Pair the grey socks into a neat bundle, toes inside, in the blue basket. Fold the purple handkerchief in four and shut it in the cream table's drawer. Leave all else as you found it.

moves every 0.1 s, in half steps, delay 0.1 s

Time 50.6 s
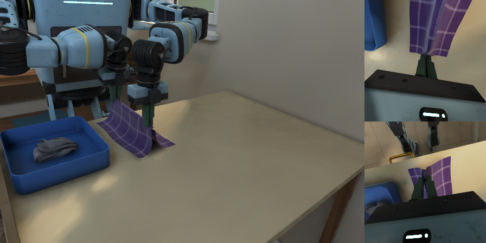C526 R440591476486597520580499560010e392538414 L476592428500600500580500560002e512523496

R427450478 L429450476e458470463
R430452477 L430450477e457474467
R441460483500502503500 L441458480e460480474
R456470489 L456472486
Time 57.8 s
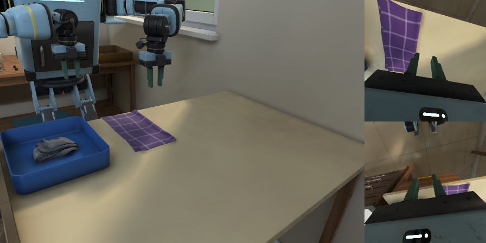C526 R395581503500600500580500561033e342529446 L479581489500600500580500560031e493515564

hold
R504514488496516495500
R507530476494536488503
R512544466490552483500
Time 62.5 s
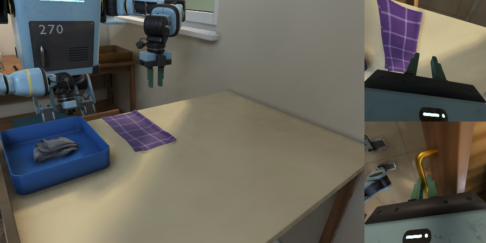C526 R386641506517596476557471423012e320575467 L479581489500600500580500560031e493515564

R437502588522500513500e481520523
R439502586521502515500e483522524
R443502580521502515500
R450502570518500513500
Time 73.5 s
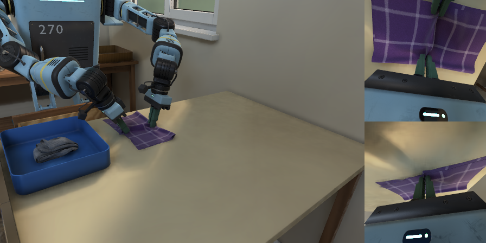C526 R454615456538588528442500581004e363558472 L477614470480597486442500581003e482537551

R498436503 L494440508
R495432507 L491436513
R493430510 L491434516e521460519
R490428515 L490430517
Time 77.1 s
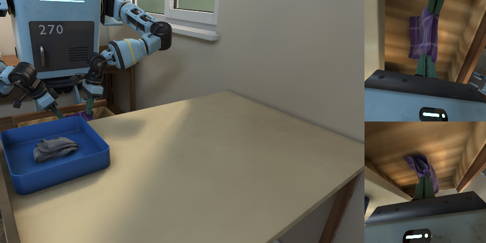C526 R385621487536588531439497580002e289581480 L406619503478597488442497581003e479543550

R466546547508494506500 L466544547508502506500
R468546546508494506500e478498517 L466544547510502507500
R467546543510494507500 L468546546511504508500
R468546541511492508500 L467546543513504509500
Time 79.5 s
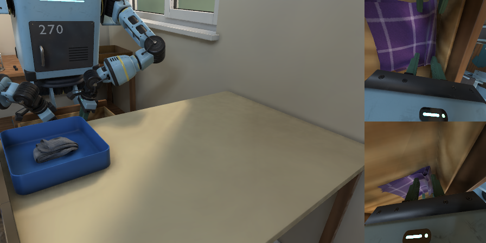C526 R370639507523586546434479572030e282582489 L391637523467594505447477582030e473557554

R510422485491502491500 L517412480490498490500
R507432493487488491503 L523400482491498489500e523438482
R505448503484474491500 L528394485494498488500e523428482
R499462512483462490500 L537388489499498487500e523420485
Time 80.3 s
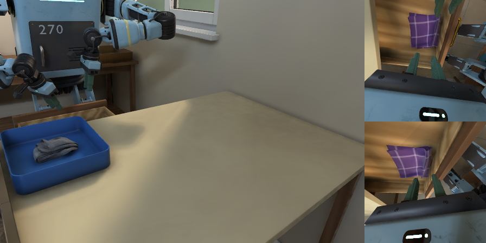C526 R372616508524591535411506546033e283578480 L406594517485599496442494582030e484528550

R494490525479438488503e522492476 L617454487504500483500
R493492524479436488500e525492476 L609468489503500485500
R493494524479436488500e526496481 L585478491503500490500
R491498526481436489500e526500484 L545490495502500494500
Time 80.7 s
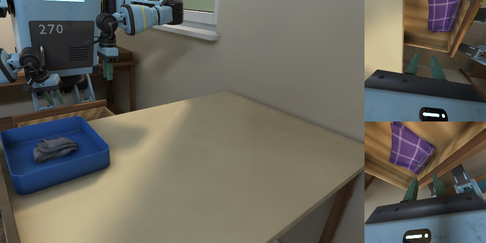C526 R370614514517594528403521491036e289577475 L431582515498600500442499581030e493515563

R493500524481436489500e529498484 L515496496
R491502526483436490500
R493504524484436491500 L500500500
R493506524486434492500
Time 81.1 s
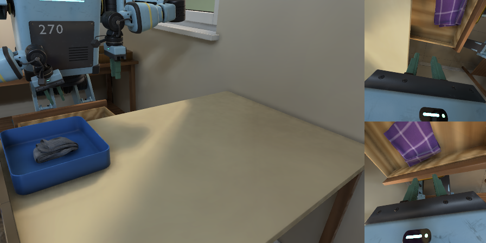C526 R369614519513596523417524449036e294577472 L435581514499600500442500581030e493515564

R493508524486434495500
R493510524486434495500
R493512524486434495500e544498487
R492514521487434498500
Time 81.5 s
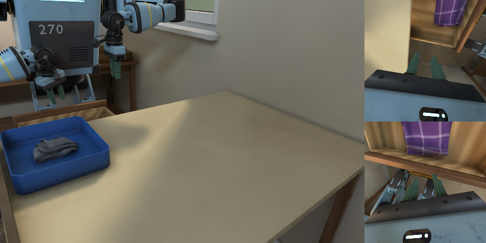C526 R367616525507598517460518410036e304577469 L435581514500600500442500581030e493515564

R492514521488432499500
R494516523488432499500
R494516523487434498500
R495516521487434498500
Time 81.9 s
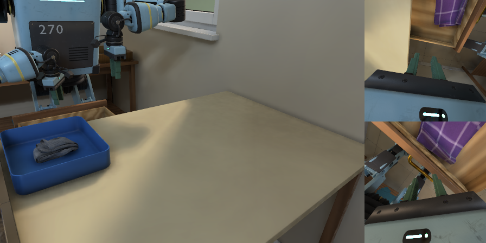C526 R366618529502599510505510401036e312577468 L435581514500600500442500581030e493515564

R495516521488434499500e552492495
R494512518491444499500e547490496
R496510512493458500500
R498506506497476500500
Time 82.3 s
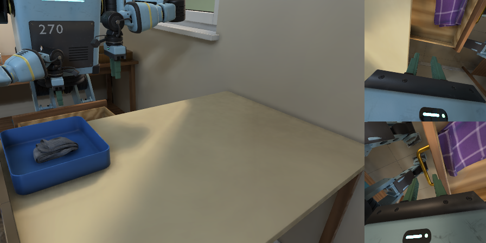C526 R365622534500600502550501414036e323575468 L435581514500600500442500581030e493515564

hold
R500500500500500500500
R500500500
R500504500
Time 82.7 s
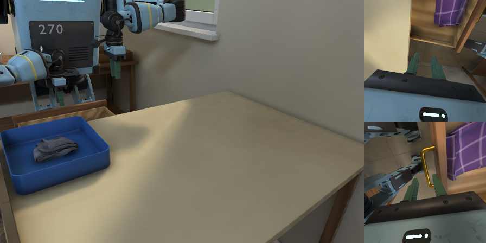C526 R365622534500600500559500420036e325575468 L435581514500600500442500581030e493515564

R499526502
R499550502
R499558502
R500556500
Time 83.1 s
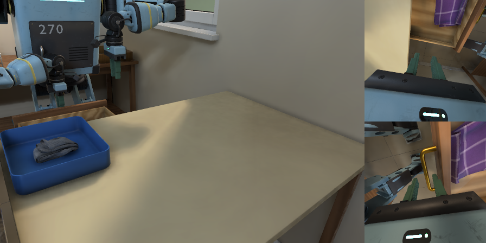C526 R365630535500600500559500419036e324576469 L435581514500600500442500581030e493515564

R500550500
R500544500
R500528500
R501512498500500500464
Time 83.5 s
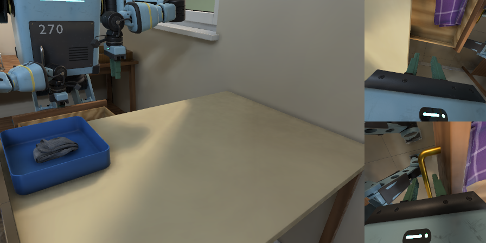C526 R365640535500600500559500420036e321578471 L435581514500600500442500581030e493515564

R503504495
R506502492
R505502493
hold
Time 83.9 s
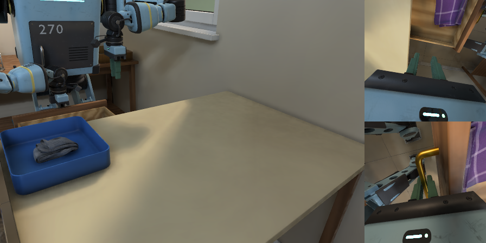C526 R365641534499600500560500420012e321578471 L435581514500600500442500581030e493515564

hold
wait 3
R509502487497502498500e506494492
R519502474495502494500
R536502449487502491500
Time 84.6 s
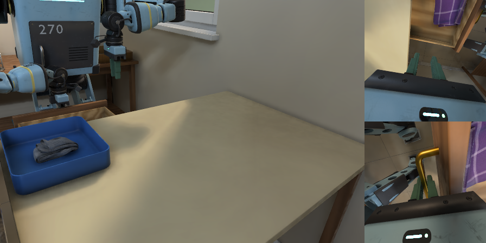C526 R366641532501600499559499420012e322577470 L435581514500600500442500581030e493515564

R550502430482500487500
R560502415479502485500
R564500410479502485500e516472474
R566500407477502484500e519472477
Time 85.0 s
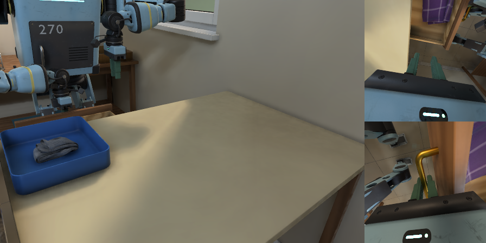C526 R377641518510599487559484421012e323574466 L435581514500600500442500581030e493515564

R566500407477502484500e517476480
R565500409479502485500
R565498409477502484500
R565498409477502484500
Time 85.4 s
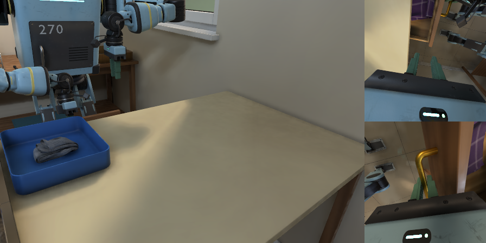C526 R391641499521594472556465425012e327568461 L435581514500600500442500581030e493515564

R563498412479502485500e518482488
R552496427482502487500
R539496445485502490500
R530496458489502492500
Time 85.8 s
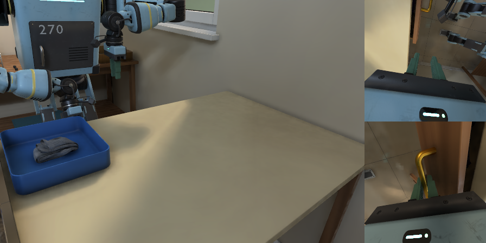C526 R403641483530586460552450431012e330565459 L435581514500600500442500581030e493515564

R523498467492502494500
R517498476493502495500
R511498481495502497500
R508498486
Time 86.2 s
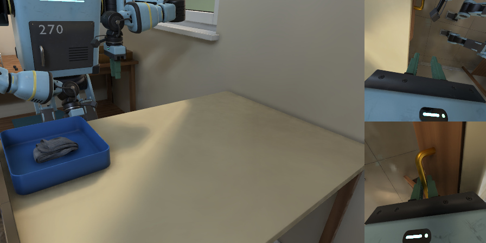C526 R407640477533583455550444433012e331564459 L435581514500600500442500581030e493515564

hold
hold
R502496494498500499526
R498494499500500500500
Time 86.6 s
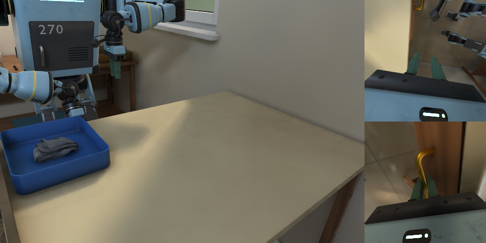C526 R407640477533583455549444434012e331565459 L435581514500600500442500581030e493515564

R497494500
R495494507500500500515
R492468511e499488492
R484446526498500499504e496484488
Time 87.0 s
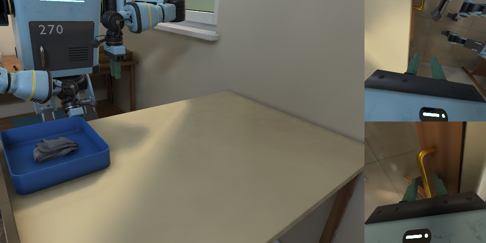C526 R406639478533583455550444433040e331565459 L435581514500600500442500581030e493515564

R475442536e493488490
R473440535e494490491
R476438534e499490492
R477444533e502492494
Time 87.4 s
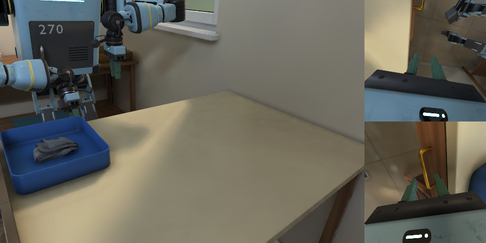C526 R400624486533583455549444433043e329561456 L435581514500600500442500581030e493515564

R486468520
R497490505500500500503
hold
L500500500
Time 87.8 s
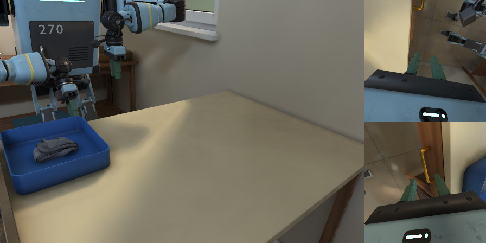C526 R398619488533583455549444433046e329560456 L435581514500600500442500581030e493515564

hold
hold
hold
hold
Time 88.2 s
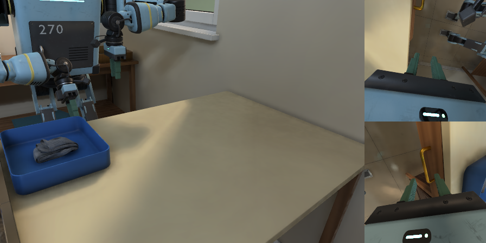C526 R398619488533583455549444433046e329560456 L435581514500600500442500581030e493515564

hold
hold
hold
hold
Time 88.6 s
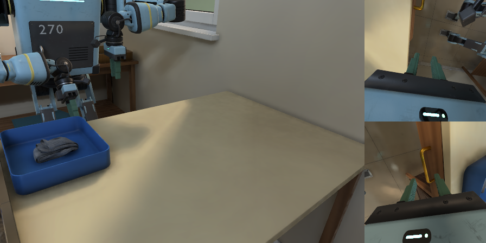C526 R398619488533583455549444433046e329560456 L435581514500600500442500581030e493515564

done
